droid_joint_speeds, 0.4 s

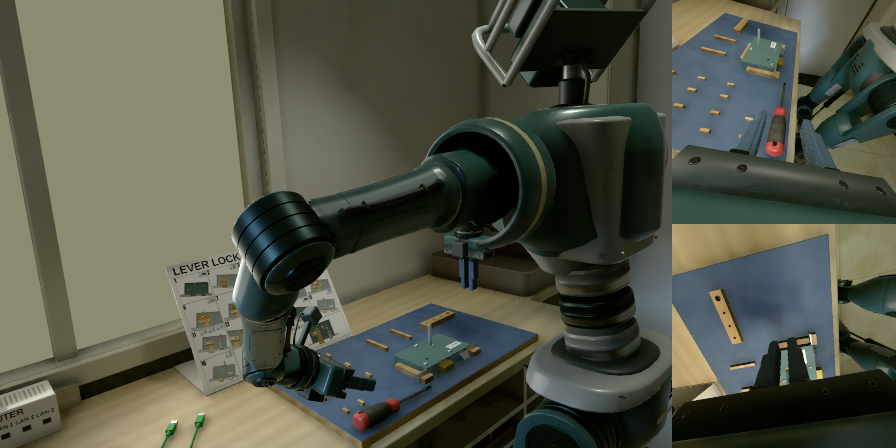R joints 59 47 -75 126 -112 95 -16, 342 -158 159, 0 0 -100, -100 -2 0, 11. L joints 24 89 -73 106 -24 53 -128, 258 287 118, 0 -87 -49, -100 1 0, 45. Torso joints 486. Base. Camera -350 806 550, 76 -62 -19, -64 -77 -7

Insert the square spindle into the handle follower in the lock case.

done
